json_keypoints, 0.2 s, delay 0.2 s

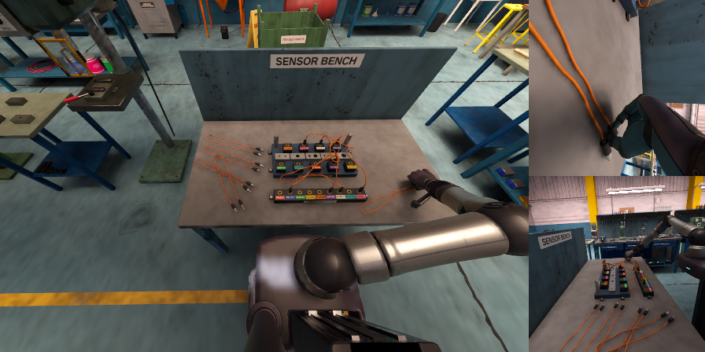R 449 -590 14, 25 -58 -78, 92 39 0, 2, tips 15 35 123, 16 59 124, 7 45 63, -10 42 56, -22 41 51. Base. Head 0 57. Camera 11 150 763, 54 0 -84, 0 -100 0
{"arm": {"points": [419.2, -520.8, 107.7, 438.6, -594.7, 14.5, 459.0, -586.0, 14.5], "thumb": [15.3, 34.8, 123.0], "index": [15.8, 59.4, 124.2], "middle": [6.8, 44.6, 63.3], "ring": [-9.8, 41.9, 56.3], "little": [-21.8, 41.3, 51.3]}, "base": [0.0, 0.0, 0.000], "head": [0.000, 1.000]}

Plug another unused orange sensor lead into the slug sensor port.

{"arm": {"points": [419.6, -520.1, 128.8, 440.0, -593.7, 35.7, 458.3, -585.8, 35.6], "thumb": [15.3, 37.7, 122.0], "index": [15.8, 55.4, 123.3], "middle": [5.8, 44.8, 63.0], "ring": [-10.4, 43.4, 55.9], "little": [-21.4, 41.3, 51.3]}}
